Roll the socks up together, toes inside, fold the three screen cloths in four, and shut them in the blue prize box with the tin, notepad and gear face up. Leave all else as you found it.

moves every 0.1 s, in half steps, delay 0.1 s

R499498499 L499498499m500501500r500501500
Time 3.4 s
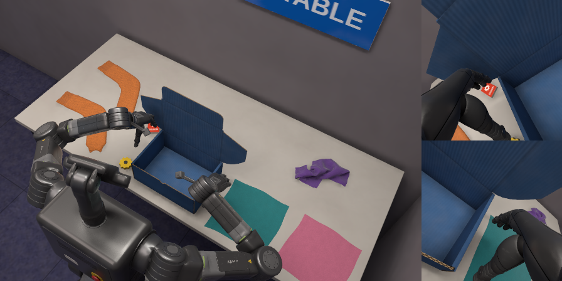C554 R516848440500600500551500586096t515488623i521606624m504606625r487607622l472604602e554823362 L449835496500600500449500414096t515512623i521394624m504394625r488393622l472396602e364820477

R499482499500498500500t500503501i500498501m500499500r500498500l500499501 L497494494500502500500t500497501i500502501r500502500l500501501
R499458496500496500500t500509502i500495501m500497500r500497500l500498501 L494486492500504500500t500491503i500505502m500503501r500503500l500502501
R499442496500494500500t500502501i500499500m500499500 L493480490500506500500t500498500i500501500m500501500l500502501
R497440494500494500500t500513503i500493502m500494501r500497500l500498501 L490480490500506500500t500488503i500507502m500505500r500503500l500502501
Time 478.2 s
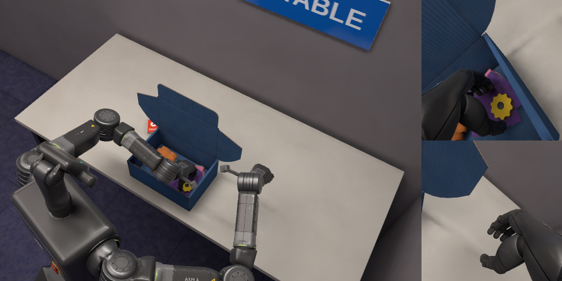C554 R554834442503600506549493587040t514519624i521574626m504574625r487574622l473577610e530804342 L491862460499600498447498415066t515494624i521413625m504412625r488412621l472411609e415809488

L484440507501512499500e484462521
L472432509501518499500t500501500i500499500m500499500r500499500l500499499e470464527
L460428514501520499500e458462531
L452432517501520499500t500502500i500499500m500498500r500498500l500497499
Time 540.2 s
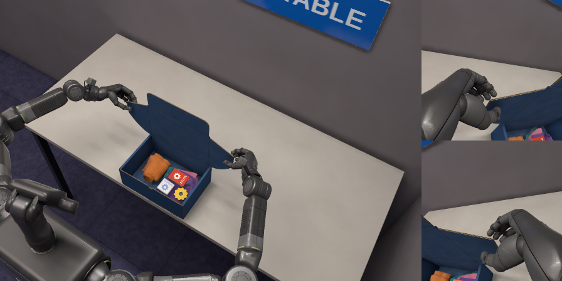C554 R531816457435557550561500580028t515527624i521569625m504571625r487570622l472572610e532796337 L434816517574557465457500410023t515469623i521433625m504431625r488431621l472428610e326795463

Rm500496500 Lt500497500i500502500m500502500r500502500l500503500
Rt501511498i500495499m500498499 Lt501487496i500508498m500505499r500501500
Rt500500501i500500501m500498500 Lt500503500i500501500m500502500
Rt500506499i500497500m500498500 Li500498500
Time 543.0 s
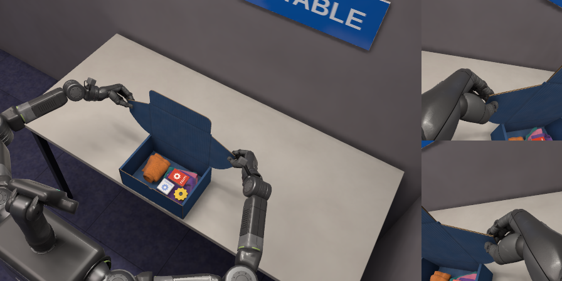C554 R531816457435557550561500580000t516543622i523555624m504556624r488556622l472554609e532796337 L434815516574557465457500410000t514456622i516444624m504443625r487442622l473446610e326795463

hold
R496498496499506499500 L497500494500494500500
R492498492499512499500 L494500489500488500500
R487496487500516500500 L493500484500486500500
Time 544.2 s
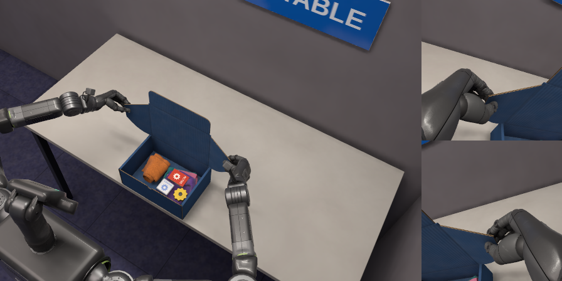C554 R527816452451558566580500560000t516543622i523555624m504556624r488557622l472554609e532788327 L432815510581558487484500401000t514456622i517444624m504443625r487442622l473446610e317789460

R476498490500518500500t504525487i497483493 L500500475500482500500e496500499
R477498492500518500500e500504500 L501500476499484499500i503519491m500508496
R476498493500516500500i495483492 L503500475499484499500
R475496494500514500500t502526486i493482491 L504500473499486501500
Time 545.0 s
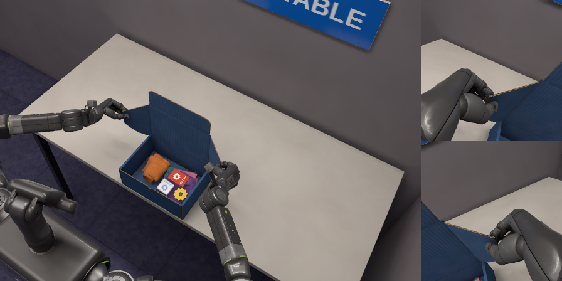C554 R520815449467557575592500540000t515543622i518556625m505556624r488555621l472554609e532791326 L432815503582557505506500400000t514456622i517444625m503444624r488443621l473446610e317790459

R477500497500510500500 L506500477500490500500
R484500499500506500500t505525487i501482492r500498499 L506498483500494500500i499518492
L507496490t498474487i492513495m501505498r500502499
Li494515493
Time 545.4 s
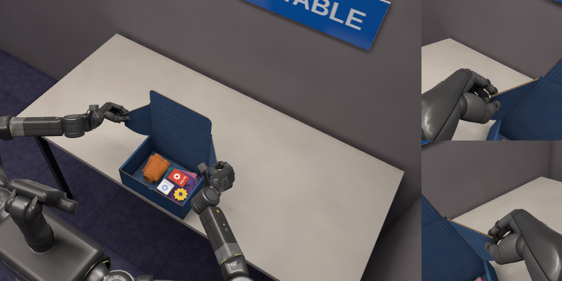C554 R517815448472557577594500535000t518543622i524555625m505555624r488554621l472554609e532792328 L432816500581557510512500401000t517456622i520443625m503444624r488445621l473446610e318791460

Rt503526486i495481490 Lt502476487i500520491
hold
R489498500500504500500 L504500490500498500500
R477498497500512500500 L508498477500490500500t500476487i496518492m500507497
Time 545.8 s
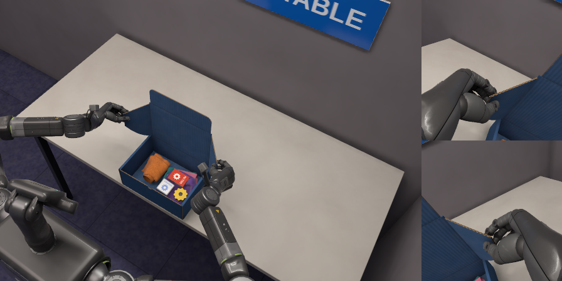C554 R517816448473557577594500533000t520543622i527555625m505554624r488554620l472554609e532792328 L432816500581557511513500401000t518456622i524443625m504444624r487445620l473446610e319791460

R467498496500518500500t500527486i492480490m500496498r500499500 L514498469500482500500
R466498497500520500500 L516498467500480500500
R465498501500518500500 L517500469500480500500i499520491
R466498503499518499500t502526486i496480490m500495497r500498499e496500550 L517500472500480500500
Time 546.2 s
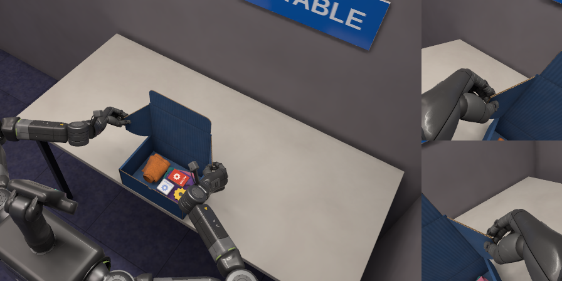C554 R512816447483557580598501520000t518543622i523556625m505555624r488553621l472554609e532793335 L434815495579557522527500404000t516456622i520443625m503444624r488445620l473446610e325792463

R466498506499518499500e494498554 L518500470500482500500
R466498506500518500500e490500558 L520500472500482500500
R466498509500518500500 L524500473497482500500
R467498510499516499500 L525500475497484500500
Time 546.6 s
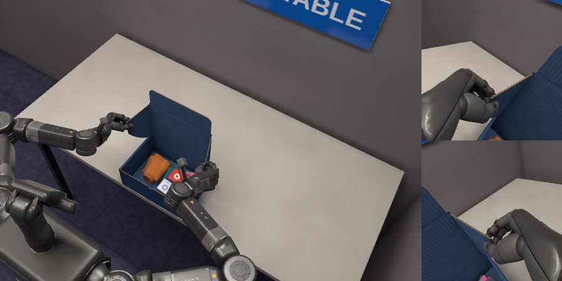C554 R506816448495557582600501506000t519543622i524557625m505554623r488552620l472554609e530793346 L438815491575557533540500409000t517456622i520443625m503445624r488446620l473446610e336794467

R469498511499514499500 L527500476500486500500
R469498514500512500500t500526486i496478490m500496499 L525502477500488500500e559496508
R469498514500510500500 L527502479500490500500t500475487m501505498e555496507
R470498516499508499500 L525502480499492501500
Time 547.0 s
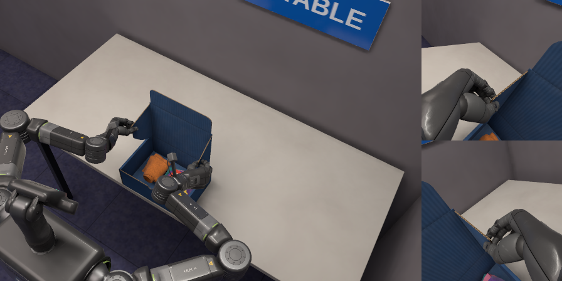C554 R502815451504557582600500495000t518542623i520557625m505555624r488552620l472554609e527794356 L442815487571557541550500413000t517457623i520442625m504445624r488446620l473446610e347793469

R473500516497506500500i500479490 L525500483499494501500
R475500517499506501500 L527500484499496501500t499474486i500521490m501504498
R475502517499504501500i501480491 L528500486500498500500
R477502517499502501500 L530500487499498499500t497474486i499521491
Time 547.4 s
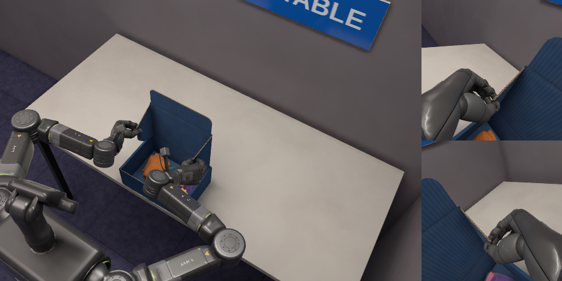C554 R498815454510557581599499488001t517542623i516558625m504557624r488552620l472554609e524794365 L446816486568558546556501417000t520458623i523441626m505445624r488446620l473446610e356794469

R477502520500500503500t501527485i504481492 L531498486499500499500i497520492m500504498
R477502520500498503500 L531498486499502499500i499521491
R479502518500496503500e489496520 L525500489499504499500i502523490m500507497
Rt497525487i500477491
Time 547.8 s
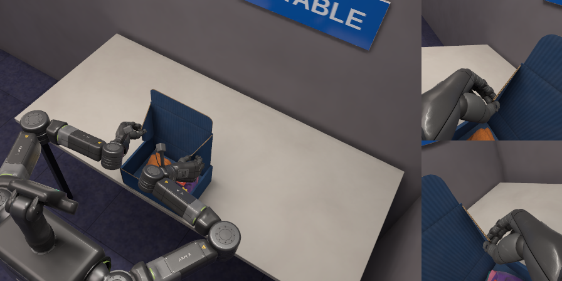C554 R496816456514558581599499483002t521543622i520562626m505558625r488552620l472554609e521795370 L450816485565558549560501420002t521457623i522437626m504443624r488446620l473446610e362795469

Lt493476487i498524491
Lt489475486i493521492m500503499
Rt496526486m501490496
R489496503i504473489 Li495523491m501504499
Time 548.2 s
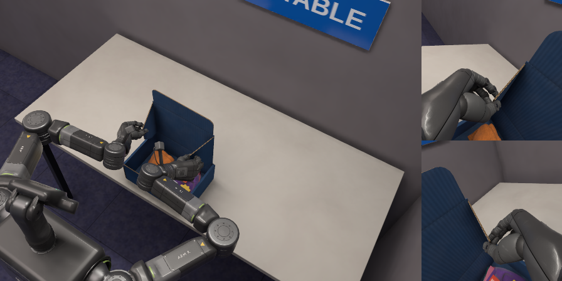C554 R496816457514558580599499484003t519542623i515562626m504559625r488552620l472554609e520794371 L450816485565558549560500420002t518456622i521437626m503443624r488446620l473446610e363795469

Lt495476487i498525490m501507498
Rt495526486i503476490
Rt493525487m500493497 Lt495476487i501527489m501508497
Rt493524487i500473488 Li504529487
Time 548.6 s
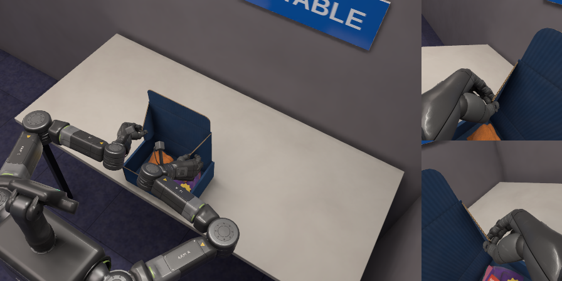C554 R495816457514558580599499484002t518543622i515561625m504558625r488552620l472554609e520794371 L450816485565558549559501420002t516457622i516439626m503442625r488446620l473446610e363795469

hold
Rt494524487i504476490m501491496 Lt495476487i502526489
Li500525490m501506497
Rt492525487m500493498
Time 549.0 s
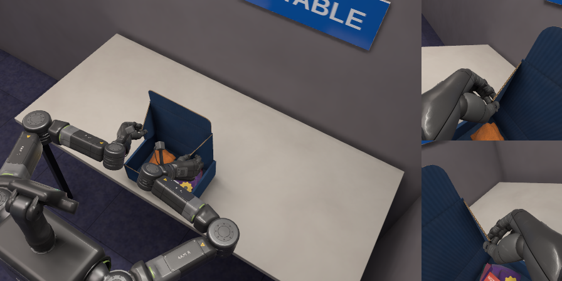C554 R496816457514558580599499483003t518542623i516562626m504558624r488552620l472554609e520794371 L450816485565558549560501420001t518457622i522438626m504444625r488446620l473446610e363795469

Lt493476487i498523491
L510498490t490475486i493521492m500502500
hold
Rt493526486i504473489m501492497
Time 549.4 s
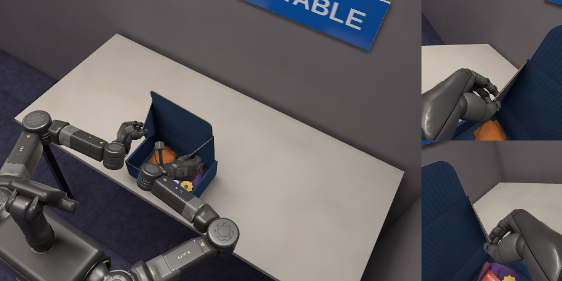C554 R496816457514558580599499484004t517541623i515562626m503558625r488552620l472554609e520794371 L450816485565558549560500420001t518457623i525438627m504444625r488446620l473446610e363795469

Ri504471487 Lt492475486i495523490
Ri503474489
Li497525490m500505498
Rt490524487i499475490m500494498 Lt494476487i499527489
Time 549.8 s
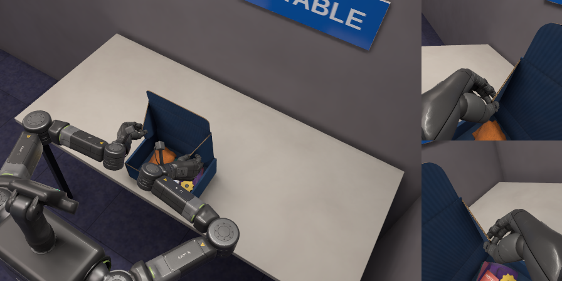C554 R496816457514558580599500483001t519543623i523562626m504556624r488552620l472554609e520794371 L450816485565558550560501420003t516457623i519436627m504442625r488446620l473446610e363795469

hold
hold
Lt490475486i495525490m501502499
Rt489525486m501497498
